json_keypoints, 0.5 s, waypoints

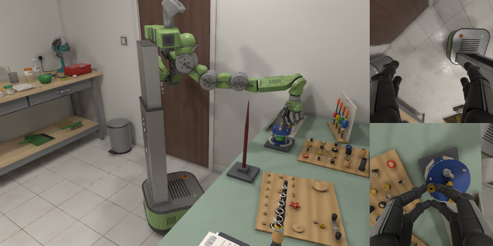R 607 -512 144, 0 0 -100, -40 92 0, 13, tips 19 -14 146, 18 14 146, -18 5 146, -18 -6 146. L 36 471 124, 0 0 -100, 0 -100 0, 126, tips 18 74 147, 18 -74 147, -18 -74 147, -18 74 147. Base. Camera -387 -1713 820, 26 87 -41, 96 -29 -3
{"right": {"points": [607.3, -511.8, 264.5, 613.9, -526.5, 144.4, 600.9, -496.6, 144.5], "thumb": [18.8, -14.2, 146.2], "index": [18.4, 14.4, 146.4], "middle": [-18.4, 4.7, 145.8], "ring": [-18.4, -6.4, 145.6]}, "left": {"points": [36.2, 471.5, 244.2, 36.0, 398.4, 124.2, 36.0, 544.5, 124.2], "thumb": [18.4, 74.0, 146.6], "index": [18.4, -74.1, 146.5], "middle": [-18.4, -74.1, 146.5], "ring": [-18.4, 74.1, 146.5]}, "base": [0.0, 0.0, 0.000]}

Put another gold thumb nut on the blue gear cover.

{"right": {"points": [599.9, -516.1, 260.6, 603.8, -525.3, 140.6, 596.1, -506.9, 140.6], "thumb": [18.7, -5.3, 142.5], "index": [18.4, 0.6, 140.7], "middle": [-18.4, -7.3, 139.8], "ring": [-18.4, 5.4, 139.6]}, "left": {"points": [37.0, 472.2, 243.9, 36.6, 398.9, 124.1, 36.7, 545.0, 123.7]}, "base": [-0.8, -0.1, 0.000]}
